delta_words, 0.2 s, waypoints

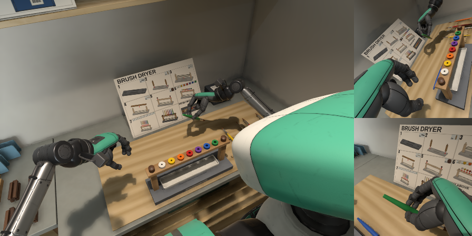R 35 587 675, -52 75 -42, -63 -1 77, 9, tips 15 34 124, 23 57 125, 6 59 125, -10 43 56, -22 42 51. L -194 512 397, 21 97 11, -31 17 -93, 33, tips 15 -23 125, 24 -71 126, 6 -71 126, -10 -40 66, -22 -39 60. Base. Camera 763, -3 66 75, 100 5 0

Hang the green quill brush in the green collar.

R right 14 up 25 near 22 tipnear 6 ccw 3 tipleft 7 close 9t502515495i499493497m500493497r500500500l500500500 L right 0 open 1t500500500m500500500r500500499l500501500 B500500500
